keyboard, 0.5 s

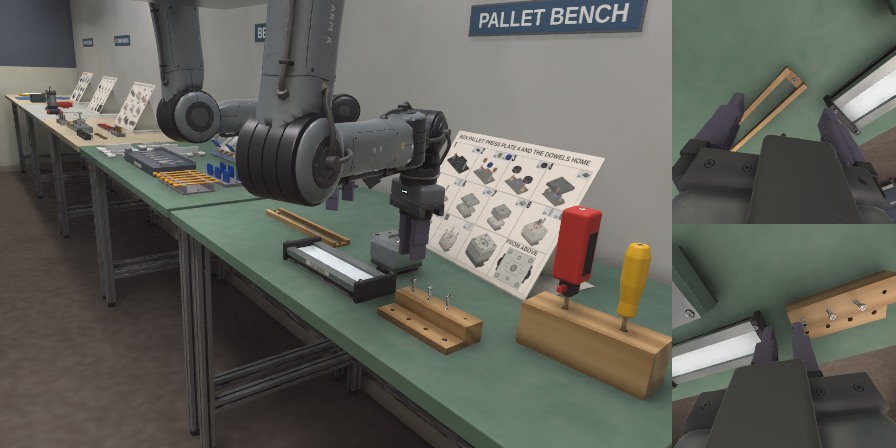R 147 305 870, 0 100 0, 44 0 -90, 22. L 21 300 1191, 0 100 0, -36 0 -93, 92. Base. Camera 408, 1 29 96, 100 -4 0

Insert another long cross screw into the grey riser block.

R> d3 f11 s31 e2
